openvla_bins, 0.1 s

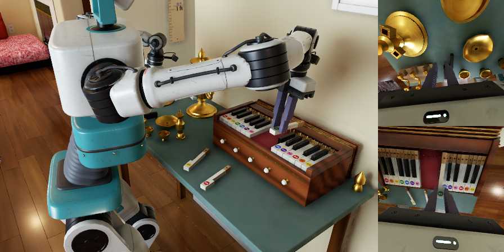R 269 0 964, -10 86 50, 51 47 -72, 21. L -170 -116 1429, -17 87 46, 48 48 -73, 24. Base. Camera 658, -2 -87 -48

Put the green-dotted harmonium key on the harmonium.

127 129 133 128 128 129 0 128 128 128 128 128 128 47 128 128 128
